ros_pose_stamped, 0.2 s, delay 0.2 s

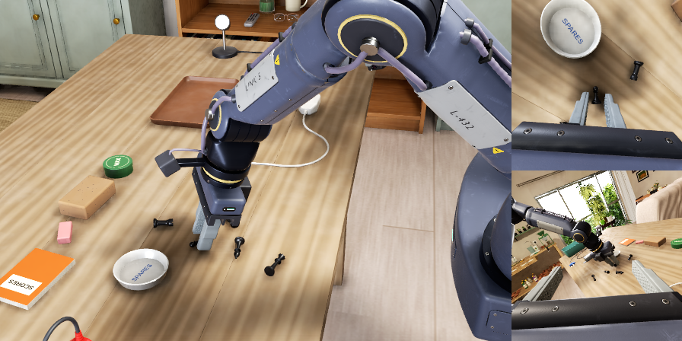R 399 -80 1006, 38 92 -7, 86 -38 -35, 110. L 538 209 819, 32 2 -95, 59 -79 18, 24. Camera 186 858 1385, 32 -79 -53, -93 -36 -3
right_pose: {position: {x: 0.3992, y: -0.0802, z: 1.0061}, orientation: {x: -0.671, y: -0.291, z: -0.488, w: 0.476}}
right_gripper: {position: 0.1100}
left_pose: {position: {x: 0.5382, y: 0.2091, z: 0.8193}, orientation: {x: 0.932, y: 0.323, z: 0.156, w: 0.041}}
left_gripper: {position: 0.0240}

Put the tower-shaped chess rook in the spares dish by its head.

right_pose: {position: {x: 0.3994, y: -0.0802, z: 1.0060}, orientation: {x: -0.671, y: -0.291, z: -0.489, w: 0.476}}
left_pose: {position: {x: 0.5362, y: 0.2081, z: 0.8326}, orientation: {x: 0.932, y: 0.323, z: 0.156, w: 0.041}}
